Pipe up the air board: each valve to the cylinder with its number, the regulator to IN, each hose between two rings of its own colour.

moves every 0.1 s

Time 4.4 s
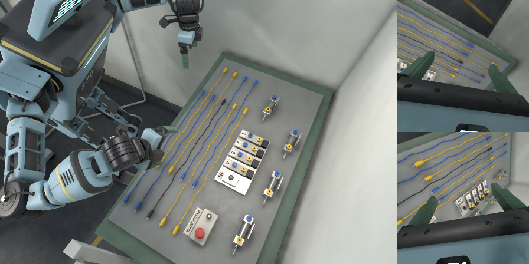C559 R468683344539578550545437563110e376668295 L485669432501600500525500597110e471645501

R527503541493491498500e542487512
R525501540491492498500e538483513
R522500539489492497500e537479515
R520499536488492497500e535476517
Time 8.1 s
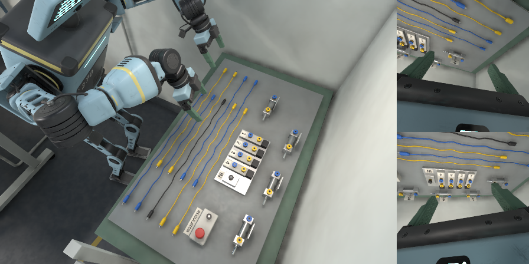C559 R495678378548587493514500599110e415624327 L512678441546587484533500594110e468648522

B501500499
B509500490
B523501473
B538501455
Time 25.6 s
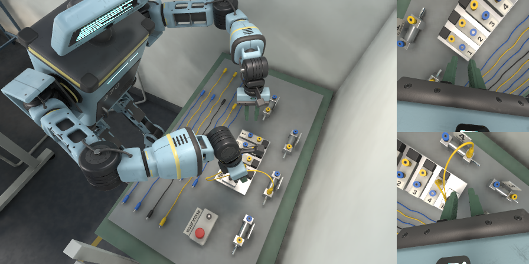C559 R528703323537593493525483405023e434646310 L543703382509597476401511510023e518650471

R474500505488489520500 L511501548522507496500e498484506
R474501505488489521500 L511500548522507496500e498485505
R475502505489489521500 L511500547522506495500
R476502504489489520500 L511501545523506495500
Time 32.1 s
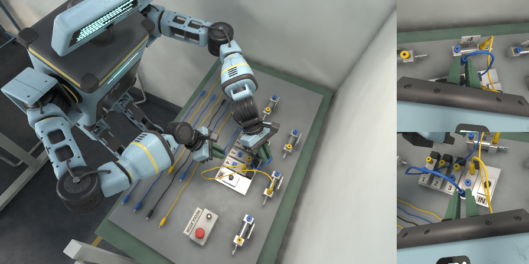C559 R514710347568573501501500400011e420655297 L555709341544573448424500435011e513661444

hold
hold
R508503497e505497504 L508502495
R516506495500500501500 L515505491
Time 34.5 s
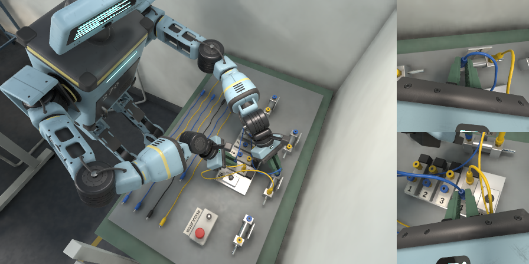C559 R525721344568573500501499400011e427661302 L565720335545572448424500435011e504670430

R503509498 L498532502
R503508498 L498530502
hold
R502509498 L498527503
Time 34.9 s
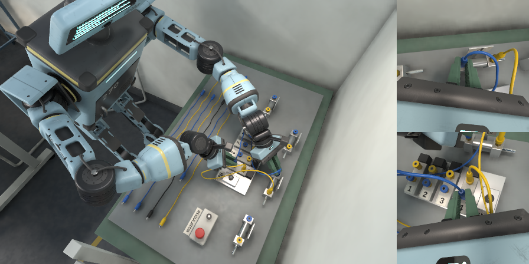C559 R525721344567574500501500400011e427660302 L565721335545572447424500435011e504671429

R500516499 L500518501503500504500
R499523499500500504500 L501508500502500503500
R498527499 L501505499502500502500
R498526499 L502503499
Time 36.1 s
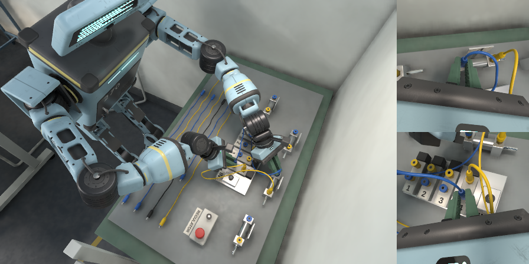C559 R525722344567574501501500400011e427661302 L565721335544573449424500435011e505670431

R499497500500501499512 L499496501499500500512
hold
hold
hold
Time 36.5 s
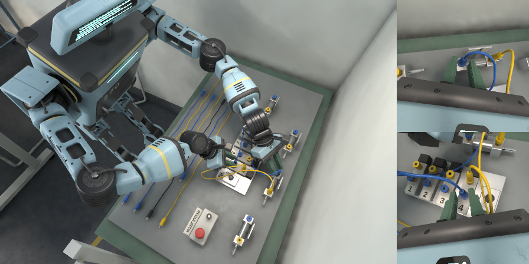C559 R525721344568574500501500400023e426661302 L565719335544573448424500435023e505669431

R496497500 L498496502
R489484500e494487495 L493484509
R482471499498498503500 L488472520501500500500
R478464496495495508500 L484466531e522472544
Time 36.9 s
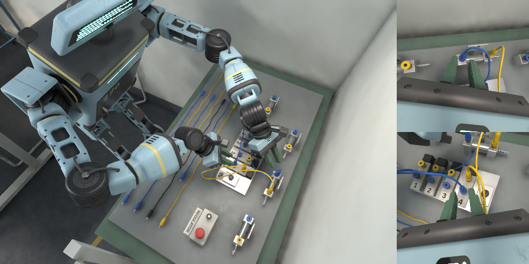C559 R519712344565576500503498400023e424655300 L561711341545573448424500435023e510664439

R476467491493493512500 L483469538504502501500
R474479486492492514500 L483481539509506502500
R474490484492492516500 L485492535515509502500
R477497485491491518500 L487499529520511502500
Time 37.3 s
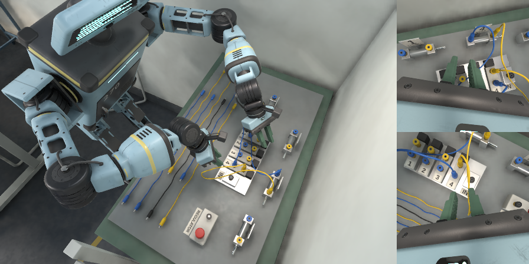C559 R509704338548588497516488402023e419644298 L555703357539581457418509443023e516654455

R480500486489490518500 L489501526522513502500
R481500485489490519500 L489501526523514503500
R479500484489490519500 L488500528523513503500
R478500484489490518500 L488501529523513503500
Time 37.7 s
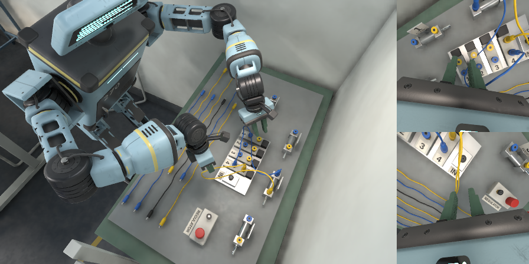C559 R500704331524596488536480409023e420639300 L550703368530593480409522465023e516649454

R476501482489490518500e505489507 L488501531524513502500
R476500481489490519500 L488501532523513502500
R477500481489490519500 L488501531523513502500
R477501481490490518500 L489503531523512503500
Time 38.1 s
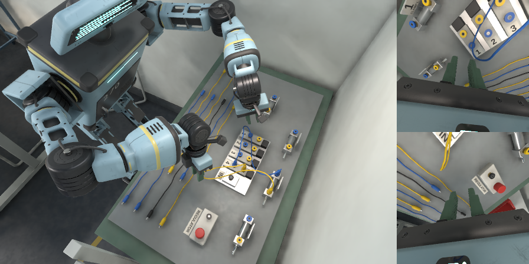C559 R489704323500597474555478419023e422635303 L545704382526596508404526492023e515645453

R478501481490490518500 L490501529523512502500
R479501482489490518500 L490501528523513502500
R480502483489490518500 L491502527523513502500
R482502484489490518500 L492502525522513502500
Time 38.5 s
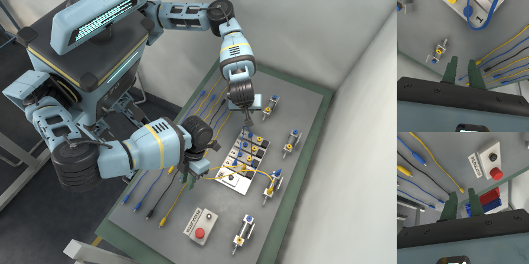C559 R480704316480589458572484432023e425634305 L540704394527590535404521519023e513643450

R479505480489490518500 L491505528522512502500e497495493
R472511474490491516500 L488509535521511502500e498489500
R467518469491492514500 L485516540520511502500e501493506
R466526466492493513500 L485523541519510502500e503502506
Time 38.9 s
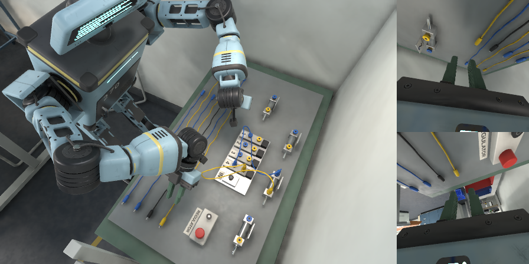C559 R468710304468575442583493445023e424635304 L535710409533576556409509541023e513640450

R471530470493494512500e495512492 L488527535516509502500
R479525477495495509500 L492523524512507502500
R488516486497497505500 L495515514508504501500
R494509494498499503500 L497508507
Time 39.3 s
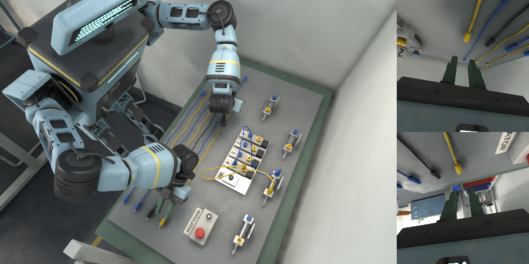C559 R460720295463567436587500450023e422640301 L532718419537567564413500549023e514644451

L499502501501500500500
R500500500500500500500
R500500500 L500500500
R500503499 L501503500
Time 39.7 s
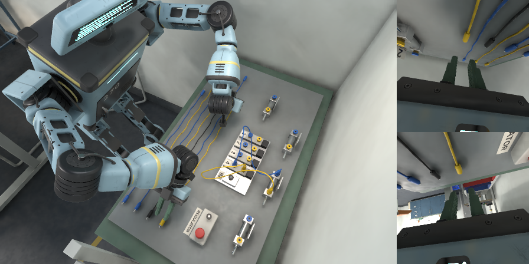C559 R460720295463567435587500450023e423640301 L532718419537567564413500549023e514644451

R499510499 L501511501
R499518498 L501518502500501500500
R499523497500499500500 L502522502
R498523497 L502523502
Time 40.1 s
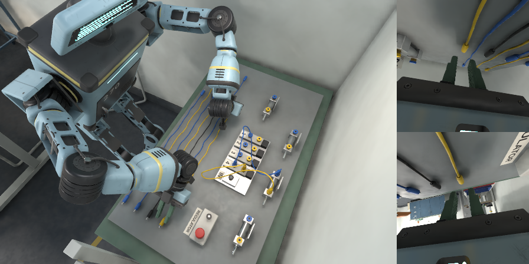C559 R459728294463567435587500451023e424644301 L532726420537567564413500550023e514648450

R498521497 L502521503
R499516498 L501516502
R499511499 L501511501
R500507499 L501507501
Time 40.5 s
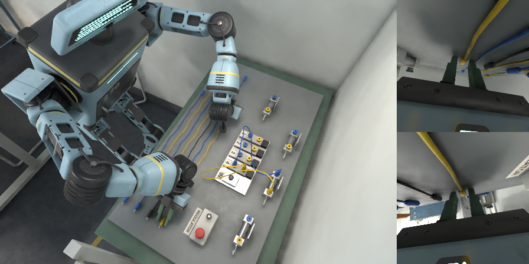C559 R458734293463567435587500451023e425649301 L533733421537567564413500550023e514653449

L500503500
hold
hold
R500501500501500500477 L500501500500500501477
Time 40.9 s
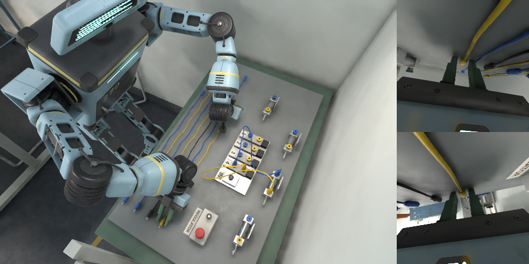C559 R458734293463567435587500451023e425649301 L533733420538567564413501550020e514653449

hold
hold
hold
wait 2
R503489503502501497500 L501489498497499500500
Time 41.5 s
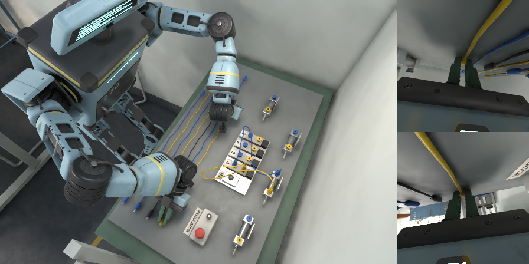C559 R458734293463567435587500451011e425649301 L533733420537567564413500550011e514653449

R507474507505502494500 L503476496493497501500
R512458512508503492500 L505460493489495501500
R515451517510504490500 L507453491486494501500
R522448523511505489500e489471501 L512450486484493501500
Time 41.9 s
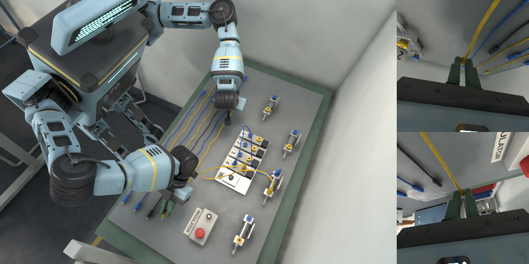C559 R463718298469577445585495447011e419640299 L535718418533577555410507544011e515644457

R527451528511505488500e496474506 L515454483483492502500
R532460531512506487500 L517464480481492502500
R533472532514506485500 L517475480479492502500
R532484531516506484500 L516485480478491502500
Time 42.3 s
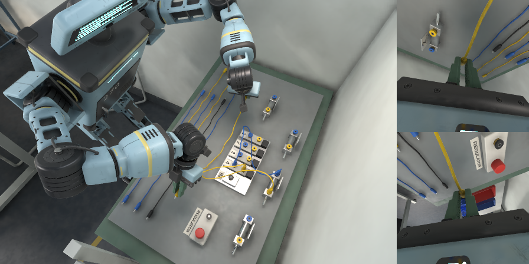C559 R475702309480589460579490439011e418632301 L541703411526589538406513532011e515637465

R532490530516506483500 L515490480477490502500e502500516
R535495533516507483500 L516494479476489502500
R539497538517507482500 L518495477475489502500
R542500540517507482500e510508504 L520498477475489502500
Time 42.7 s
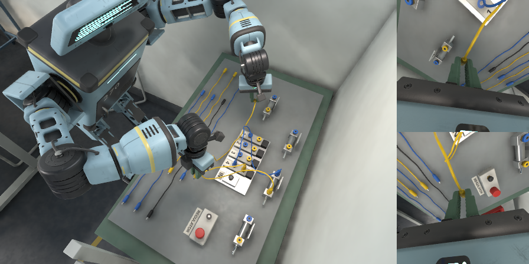C559 R492698326504599486568487428011e420635301 L549698400518598504402518509011e516639471

R543500540516507482500 L521499476476490501500
R542500539516507482500 L520500476476490501500
R540501538517506482500 L519501478475490502500
R537502534516506482500 L517501479475490502500
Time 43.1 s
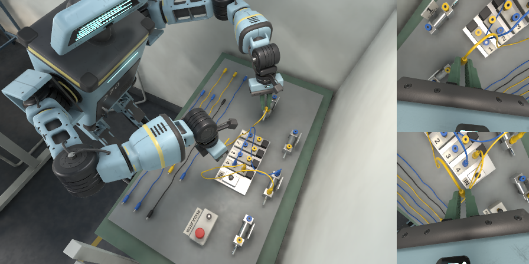C559 R508698340526596506558489419011e425640303 L557698391518595476402516490011e518645477

R535503532516507483500 L517502480476490502500
R536507534514506485500e512515507 L520505479479491501500
R539512536512505487500 L523510477483492501500
R541520537509504489500 L523517477487494501500
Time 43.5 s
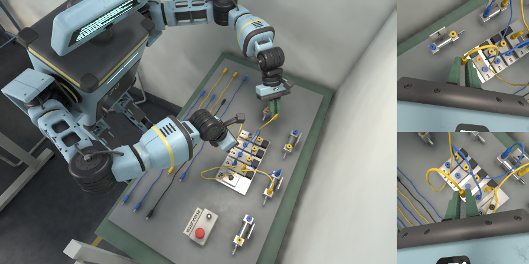C559 R526700357550583524547496412011e431647307 L566700381521582447404506471011e519654478

R539524535508503490500 L521521478489496500500e500518485
R530524528506502493500 L517521484491497500500
R520519520504502494500 L511516489493497500500
R510511510 L505510495
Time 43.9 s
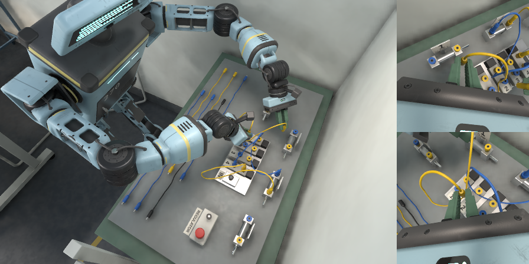C559 R539709369560574529544500410011e440656316 L574708374523574437406500465011e519661473

R503504503501501499500
hold
hold
hold
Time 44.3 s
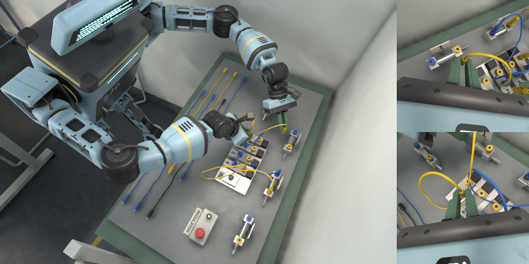C559 R540710370561573529543500410011e440657316 L574709373524573437406500465011e519662472

R508503501 L505502493
R517506502 L510505486
R523510503 L514510482
R523512504 L515513482
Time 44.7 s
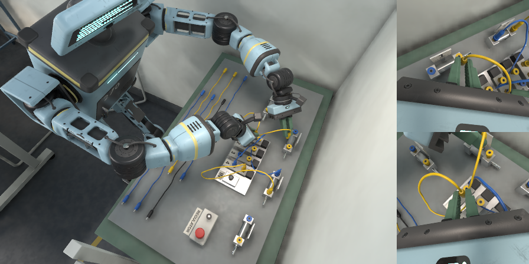C559 R547713371561574529543501410011e444660322 L579712367523574437406500465011e518664464

R518514504499500500500 L511514485
R512513502 L507513490
R506510501500500500500 L504510495
R502507500 L502508499
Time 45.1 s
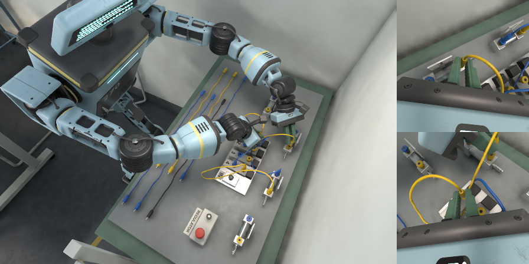C559 R552718372561574529543500410011e448665328 L581717364524574437406500465011e516669454

R500507499 L500507500
R500508499 L500508501
R499508499500500501500 L500508501
R499509498 L500510502501500501500
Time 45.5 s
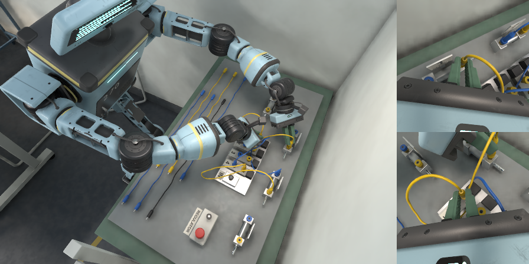C559 R552720372562573529543500410011e448666328 L581718364524573436406501465011e515670454

R499511499499500502500 L501512501
R500513500 L502513500503500502500
R501514500 L501513500
R501513498 L499514500
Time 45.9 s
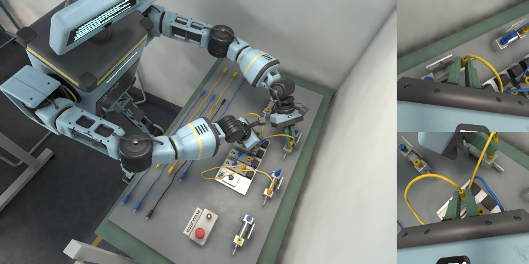C559 R552720372562573529543499410011e448667329 L581719364524573436406500465011e515670452

R500513498 L500514500
R499513499499500503500 L500514501
hold
R499513499499500504500
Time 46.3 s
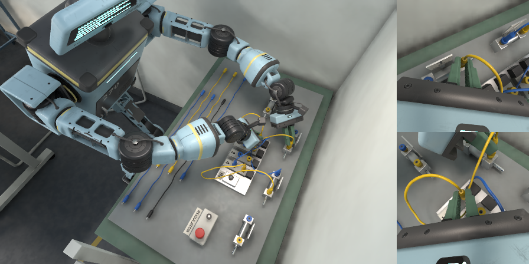C559 R552720372562573529543499410011e448667329 L581719364524573436406500465011e515670453

L501514501
hold
L501514501503500501500
hold
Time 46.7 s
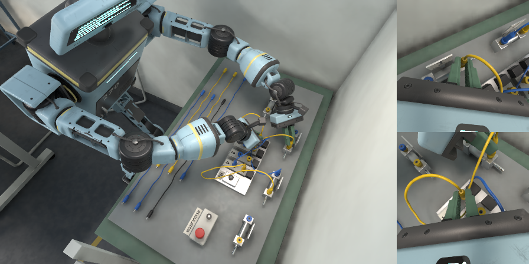C559 R552720372562573529543499410011e448667329 L581719364524573436406500465011e515671453

L500516501
R500512498499500503500 L500522502504500502500
R501510498 L500529502505500502500
R502508498 L499531503
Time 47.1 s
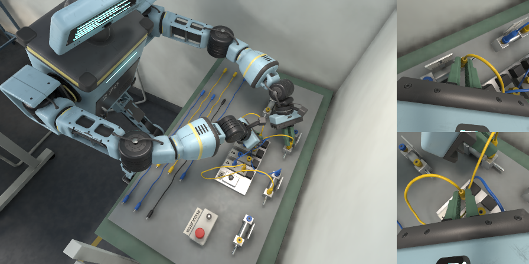C559 R552720372562573529543499410011e448667329 L581720364524573436406500465011e515671452

R502507498500500502500 L499529503
L499528503
R502509498 L499527503
R500517498499500503500 L501518501504500502500
R498527498498500505500 L502509500503500502500
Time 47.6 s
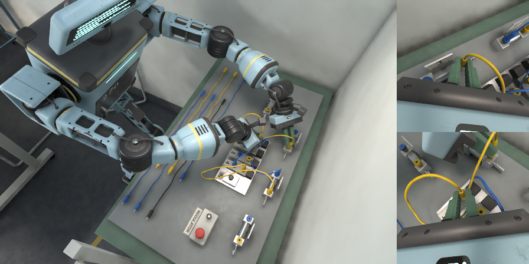C559 R552721372562573529543500410011e448668329 L581721364525572435406501465011e515672453

R497530498 L502506499
R497528498 L503505499502500501500
L503504499
R497524498
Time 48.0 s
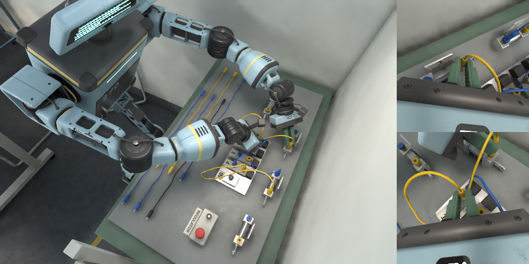C559 R552722372562572530543500410012e448669329 L582721363524573436406500465011e515671452

R498511499498500504500 L501500500
R499499500499500502500 L500497500500500500500
R499496500
hold
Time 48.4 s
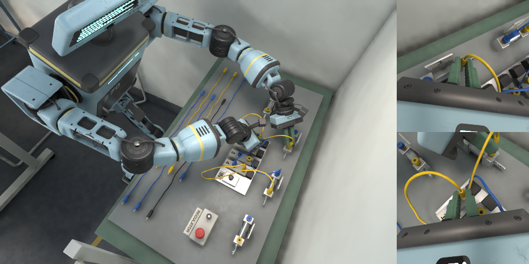C559 R552722372561574529543500410011e448668329 L582721363524573436406500465011e515671454

R499495500
hold
R499496500500500499512 L500497500499500500512
hold
